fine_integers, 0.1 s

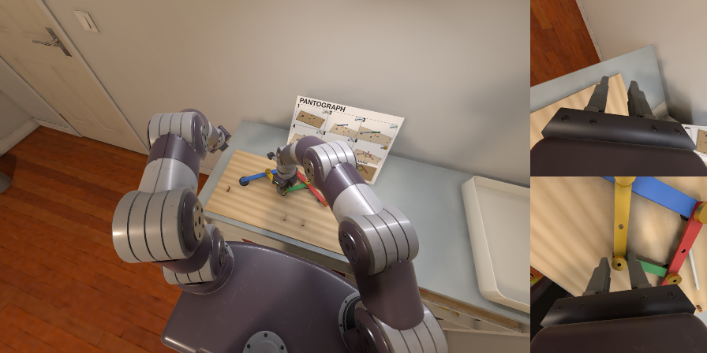R 454 98 56, 0 0 -100, 92 -39 0, 33. L 512 388 177, 56 24 -79, 77 -50 40, 36. Base. Head 19 57. Camera 9 25 837, 51 18 -84, 33 -95 0
45382,9780,5638,26150,17339,14,3337,51225,38771,17659,24537,15192,9764,3586,0,0,0,3322,9960

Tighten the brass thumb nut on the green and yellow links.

45429,9769,5637,21282,23060,5,3336,51236,38779,17638,24540,15191,9773,3586,7,7,0,3327,9960
